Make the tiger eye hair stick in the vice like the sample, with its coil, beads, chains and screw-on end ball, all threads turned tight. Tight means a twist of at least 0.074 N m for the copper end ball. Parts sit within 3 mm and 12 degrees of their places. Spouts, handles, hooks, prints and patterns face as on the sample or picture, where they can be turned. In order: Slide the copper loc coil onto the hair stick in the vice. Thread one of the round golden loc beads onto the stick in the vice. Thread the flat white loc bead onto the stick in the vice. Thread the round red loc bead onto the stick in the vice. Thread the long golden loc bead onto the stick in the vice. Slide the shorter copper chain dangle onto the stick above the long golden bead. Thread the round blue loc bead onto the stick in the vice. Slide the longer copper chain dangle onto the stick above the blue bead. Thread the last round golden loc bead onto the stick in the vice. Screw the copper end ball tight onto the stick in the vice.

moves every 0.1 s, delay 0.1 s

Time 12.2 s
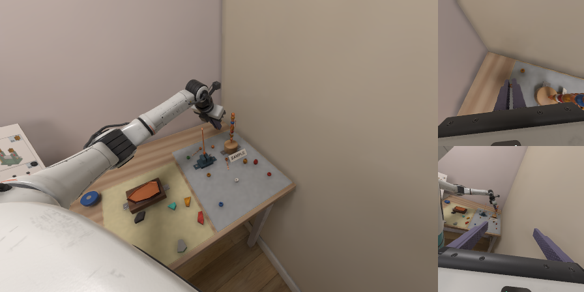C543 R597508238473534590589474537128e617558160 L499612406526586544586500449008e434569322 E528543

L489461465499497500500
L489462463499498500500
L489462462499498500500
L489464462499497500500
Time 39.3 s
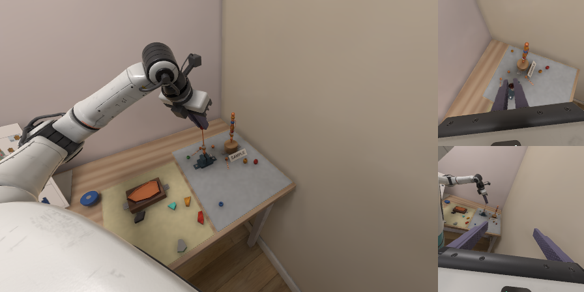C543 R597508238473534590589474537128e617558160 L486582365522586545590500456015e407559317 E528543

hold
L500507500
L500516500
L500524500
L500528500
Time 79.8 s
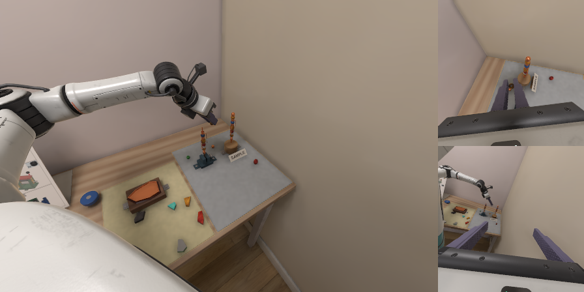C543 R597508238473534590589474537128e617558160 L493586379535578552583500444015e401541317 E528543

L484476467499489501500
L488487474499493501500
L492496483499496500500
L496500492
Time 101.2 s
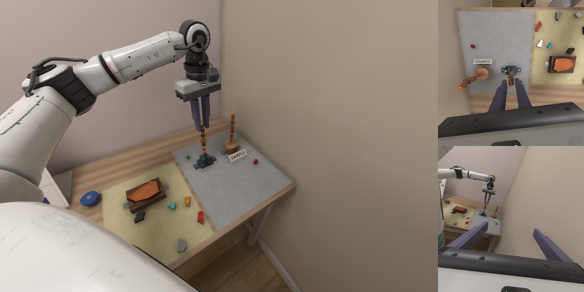C543 R597508238473534590589474537128e617558160 L486583363500600500430500428022e422534326 E528543

L500500500500449500500
L500500500500449500500
L500500500500448500500
L500500500499448500500
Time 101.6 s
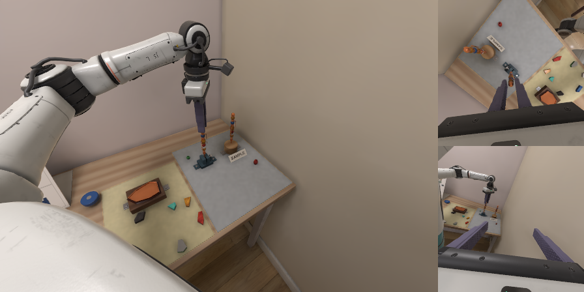C543 R597508238473534590589474537128e616558160 L486584363500600500500500400022e422533326 E528543

L500500500500449500500
L500500500500449500500e498498499
L500500500500449500500
L500500500500449500500
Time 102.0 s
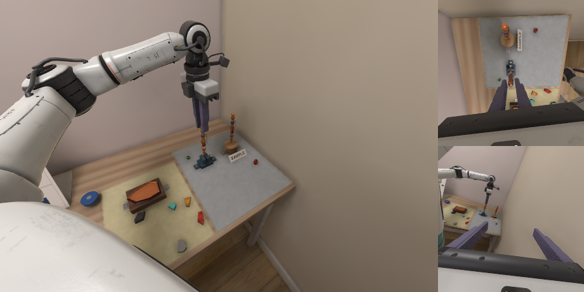C543 R597508238473534590589474537128e617558160 L486584363500600500570500428022e422533326 E528543

L501500500500449500500
L500500500500449500500
L500500500500449500500
L500500500500449500500
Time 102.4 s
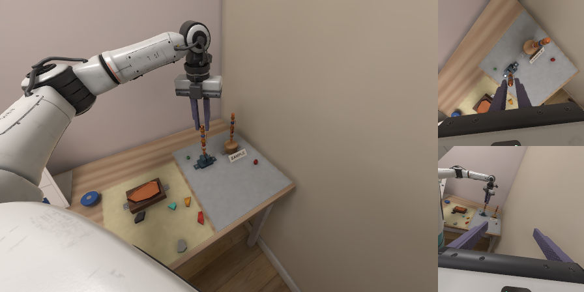C543 R597508238473534590589474537128e617558160 L486584363500600500600500497022e422533326 E528543

L500500500500449500500e498498499
L500500500500449500500
L500500500500449500500
L500500500500449500500
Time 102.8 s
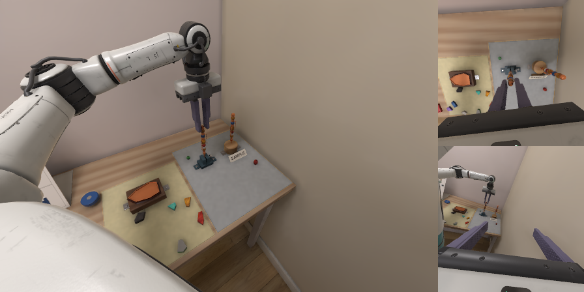C543 R597509238473534590589474537128e616559160 L486584363500600500574500568022e422533326 E528543

L500500500500449500500
L500500500500450500500
L500500500500458499500
L500500500499469499500e498498499
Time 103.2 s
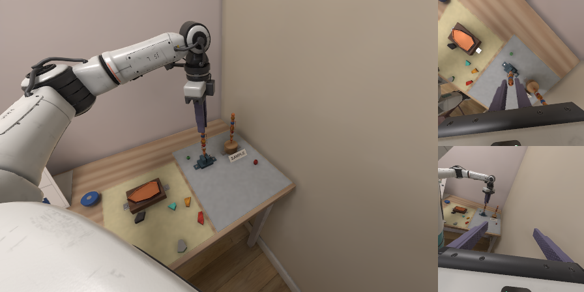C543 R597509238473534590589474537128e616559160 L486584363500600501506499600022e422533326 E528543

L500500500499483500500
hold
hold
L500500500500500500487
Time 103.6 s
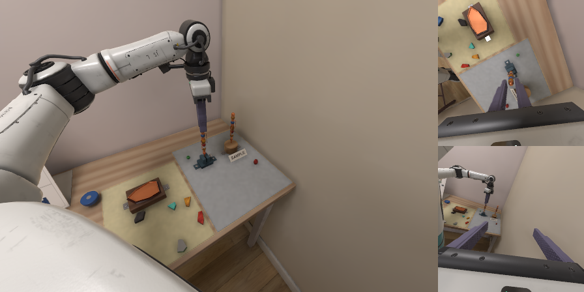C543 R597508238473534590589474537128e617558160 L486583363500600500477500597022e422532326 E528543

hold
hold
hold
hold
hold
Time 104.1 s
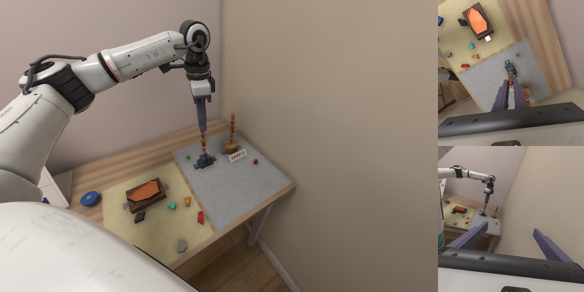C543 R597508238473534590589474537128e617558160 L486583363500600500477500597013e422532326 E528543

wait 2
L500500499500512500500
L500500499500526500500
L500500499500538500500
L500500500500546500500
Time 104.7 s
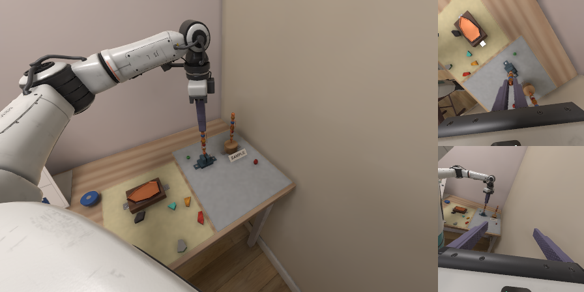C543 R597508238473534590589474537128e617558160 L486583363500600500503500600013e422532326 E528543

L500500500501550500500
L500500500501551500500
L500500501500551500500
L500500501500551500500
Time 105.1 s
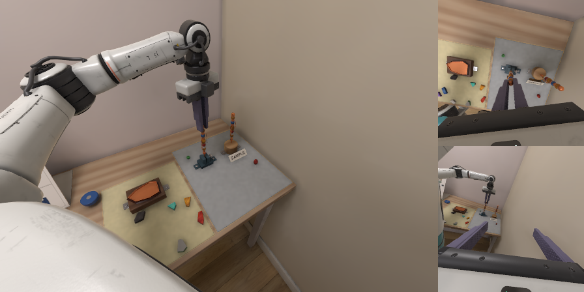C543 R597508238473534590589474537128e617558160 L486583363500600500570500571013e422533326 E528543

L500500501501551500500
L501500501501551500500e498498499
L501500501501551500500
L501500501500551499500
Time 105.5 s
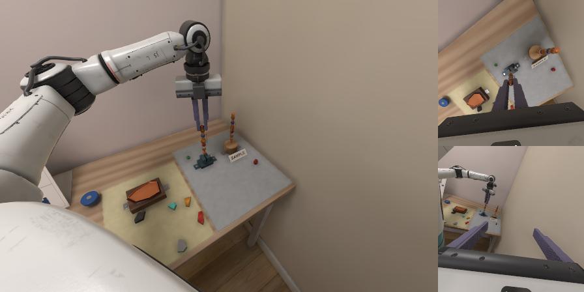C543 R597508238473534590589474537128e617558160 L486584363500600500600500502013e422533326 E528543

L501500501500551499500
L502500501500551500500
L502500501501552499500
L503500501501552499500
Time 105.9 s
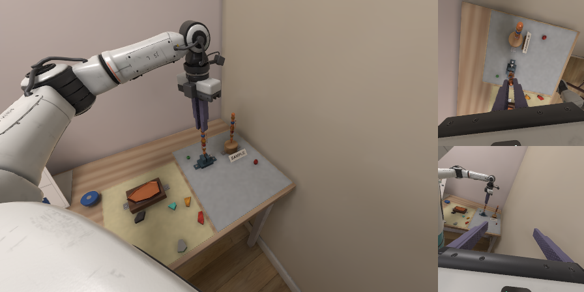C543 R597508238473534590589474537128e617558160 L485584363500600500573500432013e422533326 E528543

L503500501500551499500
L503500501500551500500
L503500500500551499500
L503500500500551499500e500498500
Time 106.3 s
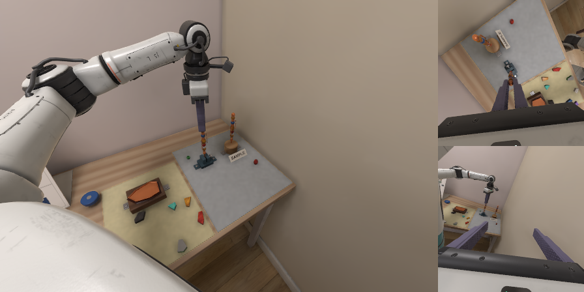C543 R597508238473534590589474537128e617558160 L485584363499600500505500400013e422534326 E528543

L503500500500552499500
L503500499500552499500
L503500499500551499500
L503500499500551499500
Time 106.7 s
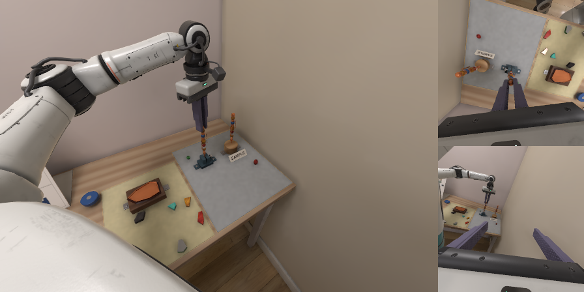C543 R597508238473534590589474537128e617558160 L485584364500600500434500425013e422533326 E528543

L503500499500552500500
L503500498500552500500
L502500498500551499500
L502500498499551500500
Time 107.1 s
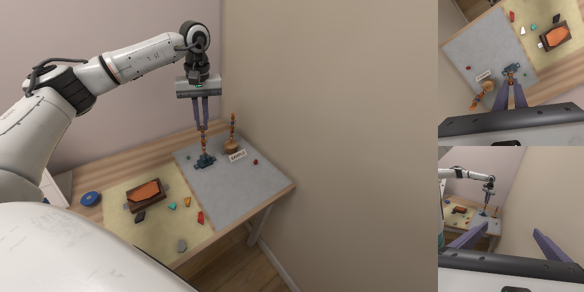C543 R597508238473534590589474537128e617558160 L485584364500600501400500492013e422534326 E528543

L502500498500552500500
L501500498500550500500e500498500
L501500498500542500500
L501500498499531500510
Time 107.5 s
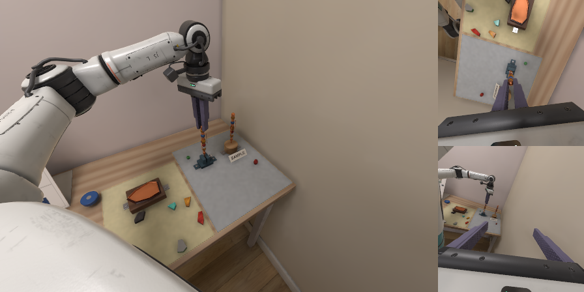C543 R597508238473534590589474537128e617558160 L486583364500600501421500562013e422533326 E528543

L500500498499517500509
L500500499500506500500
hold
L500500499
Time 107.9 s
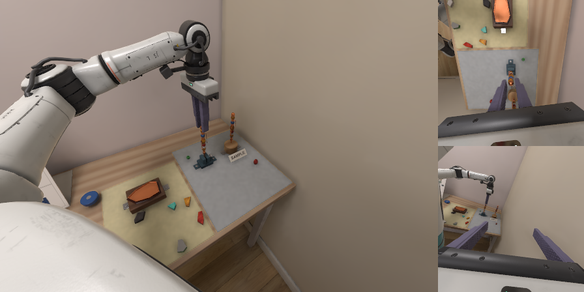C543 R597508238473534590589474537128e617558160 L486583363500600501437500578023e422533326 E528543

hold
hold
hold
L500500500500488500500
L500500500500475500500
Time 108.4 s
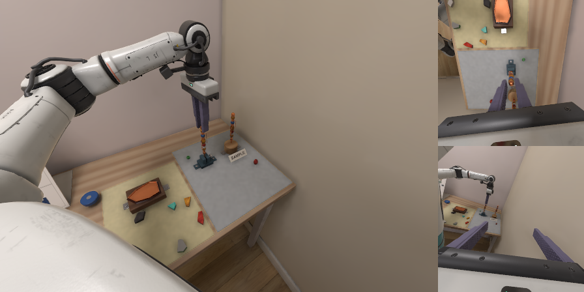C543 R597508238473534590589474537128e617558160 L486584363500600500435500576022e422533326 E528543

L500500500499462500500
L500500500499453500500
L500500500500450500500
L501500500500449500500e500498500
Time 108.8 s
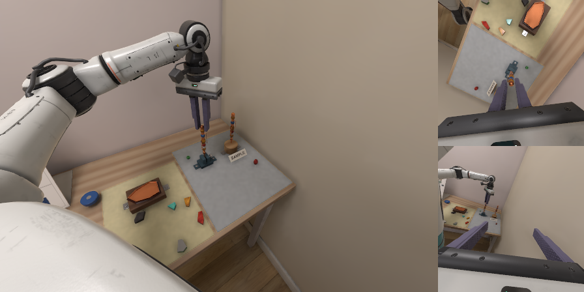C543 R597508238473534590589474537128e617558160 L486584363500600500403500526022e422534326 E528543

L500500500500449500500
L500500500500449500500
L500500500500449500500
L500500500500449499500
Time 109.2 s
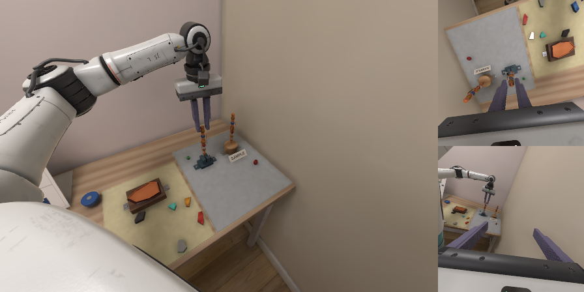C543 R597509238473534590589474537128e616559160 L486584363500600500413500451022e422534326 E528543

L500500500500449499500
L500500500500449500500e501496500
L500500500500449500500
L500499500500449500500
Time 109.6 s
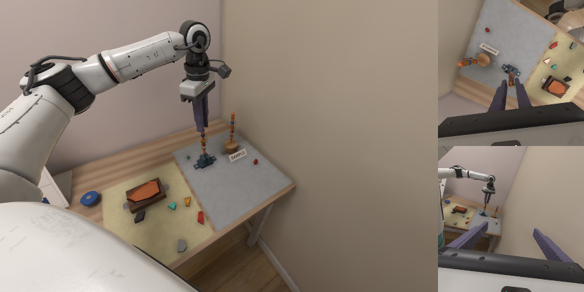C543 R597508238473534590589474537128e617557160 L486583363500600500471500404022e422532326 E528543

L499499500499448500500
L500501500499448500500
L500501500500449500500
L500500500500449500500
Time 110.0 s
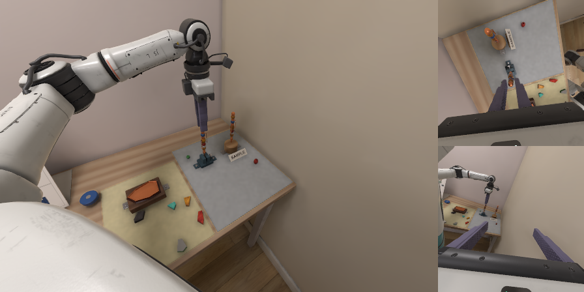C543 R597507238473534590589474537128e617557160 L486583363500600500547500412022e422532326 E528543

L500500500500449500500
L500500500500449500500
L500500500500449500500
L500500500500449500500
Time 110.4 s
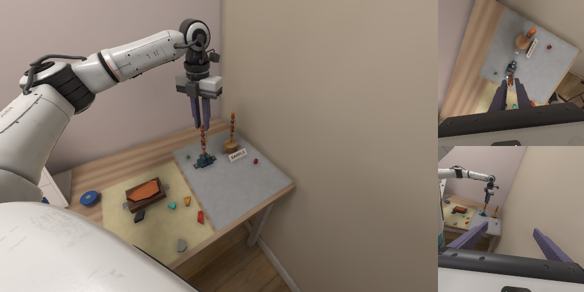C543 R597507238473534590589474537128e617557160 L486583363500600500595500469022e422532326 E528543

L500500500500449500500
L500500500500449500500e500496500
L500500500500449500500
L500500500500449500500
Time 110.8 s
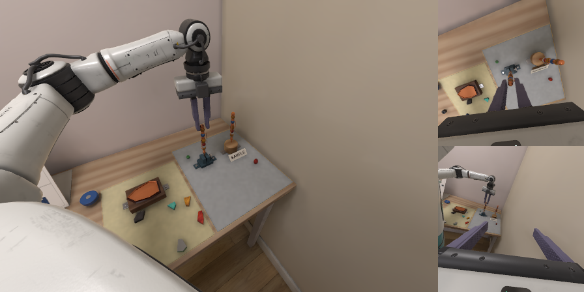C543 R597507238473534590589474537128e617557160 L486583363500600500590500544022e422532326 E528543

L500500500500449500500
L500500500500448500500
L500500500500448500500
L500500500499451500500
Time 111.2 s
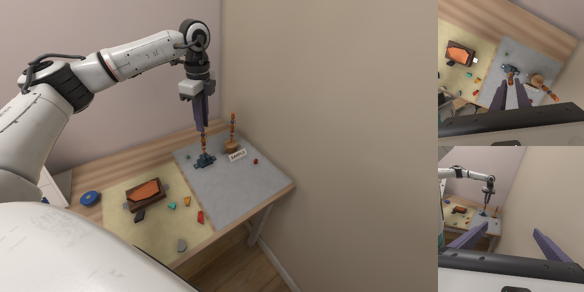C543 R597507238473534590589474537128e617557160 L486583363500600501533499594022e422532326 E528543

L500500500499459500500
L500500500500469500500
L500500500500483500500
hold
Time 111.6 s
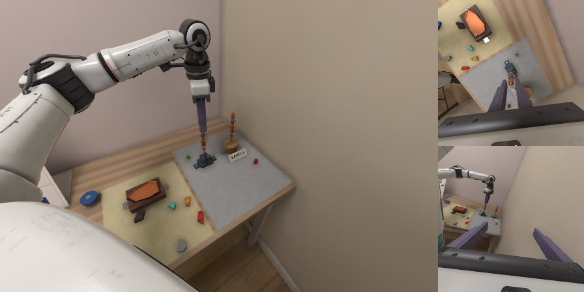C543 R597507238473534590589474537128e617557160 L486583363500600500479500598022e422532326 E528543

L500500500500499500500
L500500500500500500487
hold
hold
hold
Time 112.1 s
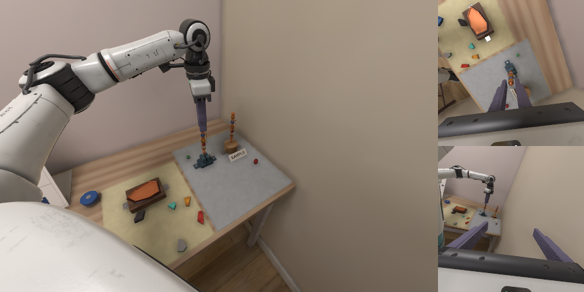C543 R597507238473534590589474537128e617557160 L486583363500600500477500597022e422532326 E528543

hold
hold
L500500499500500500496
L500500499500500500504
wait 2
L500500499500512500500
L500500499500525500500
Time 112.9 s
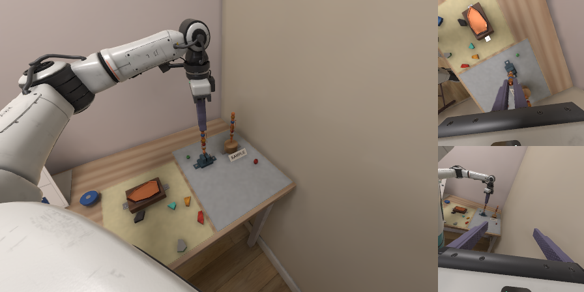C543 R597507238473534590589474537128e617557160 L486583363500600500477500597013e422532326 E528543

L500500499500538500500
L500500499500547500500
L500500500500550500500e500497500
L500500500500551500500
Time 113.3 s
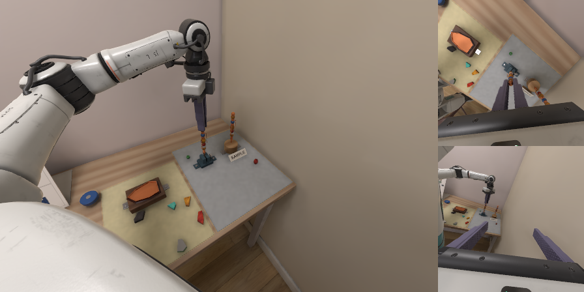C543 R597507238473534590589474537128e617557160 L486583363500600500529500596013e422533326 E528543

L500500500501551500500
L500500500501551500500
L500500501500551500500
L501500501500551500500
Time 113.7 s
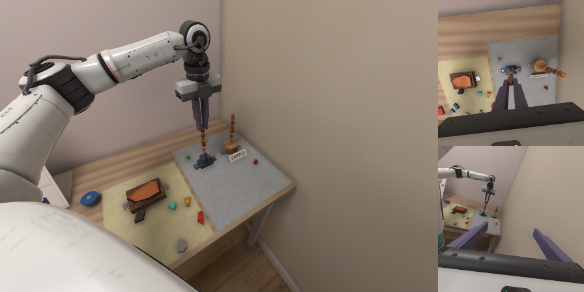C543 R597508238473534590589474537128e617558160 L486583363500600500587500549013e422533326 E528543

L501500501500551500500
L501500501501551500500
L501500501501551499500
L502500501500552499500
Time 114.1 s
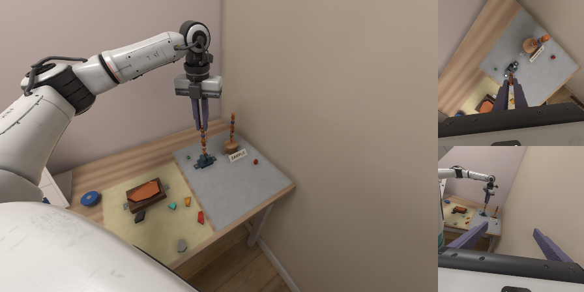C543 R597508238473534590589474537128e617558160 L485584363500600500597500474013e422533326 E528543

L502500501500552500500
L502500501500551499500
L502500500500551499500e500496500
L502500500500552499500
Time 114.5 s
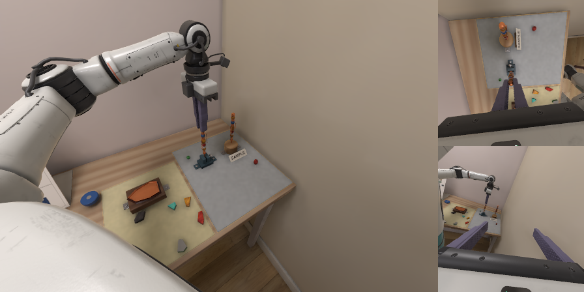C543 R597508238473534590589474537128e617558160 L485583363500600500551500414014e422534326 E528543

L501500499500552500500
L500500499500552500500
L500500500500552500500
L500500500500552500500
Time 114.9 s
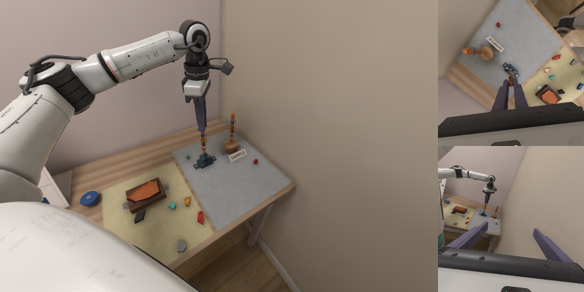C543 R597508238473534590589474537128e617558160 L486583363500600500477500403014e422533326 E528543

L500500500501552500500
L500500501501552500500
L500500501500551500500
L501500501500551500500
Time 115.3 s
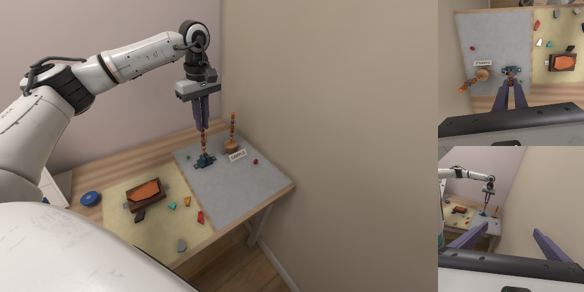C543 R597508238473534590589474537128e617558160 L486583363500600500415501447013e422533326 E528543

L501500500501552500500
L501500500501552500500
L501500500500552500500
L502500500500551500500e501496500
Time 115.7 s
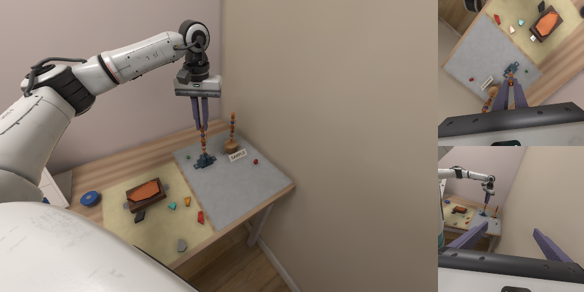C543 R597508238473534590589474537128e617558160 L485583363500600501402500520014e422534326 E528543

L502500500500543500500
L502500500500532500510
L501500499500518500509
L500500500500500500500
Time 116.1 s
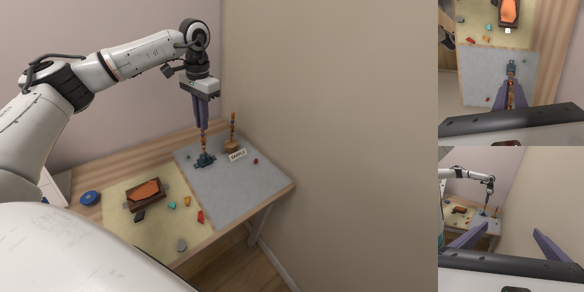C543 R597507238473534590589474537128e617557160 L486583363500600500432500574013e422532326 E528543

hold
hold
hold
hold
L500500500500500500493
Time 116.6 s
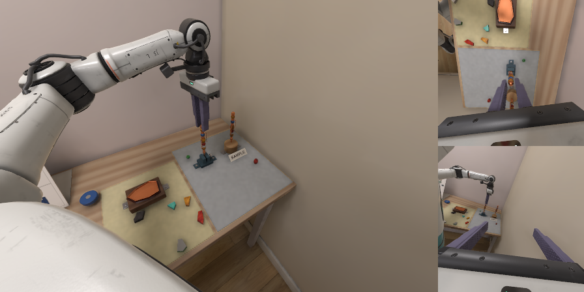C543 R597507238473534590589474537128e617557160 L486583363500600500432500574022e422532326 E528543

hold
L500500500500500500494
hold
hold
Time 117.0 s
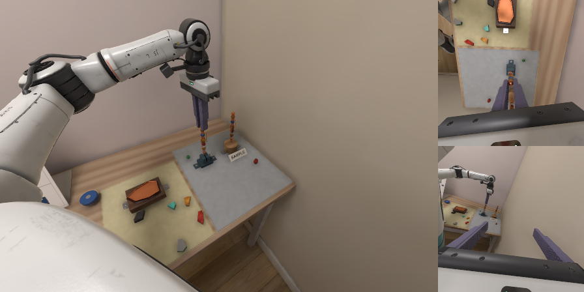C543 R597507238473534590589474537128e617557160 L486583364500600500432500574013e422532326 E528543

hold
L500500500500500500495
hold
hold
hold
L500500500500500500510
L500500500500500500509
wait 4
